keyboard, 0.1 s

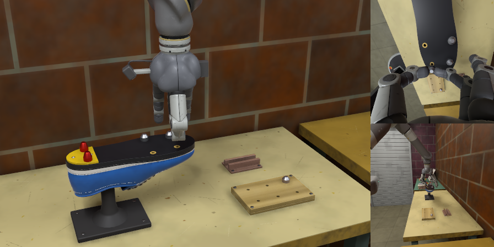R -23 426 911, 0 100 0, -12 0 99, 10, tips 0 -18 158, 30 96 176, 0 14 160, -30 94 176. Base. Camera 626, 0 41 91, 100 1 0

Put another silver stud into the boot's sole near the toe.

> f1 w1 x10
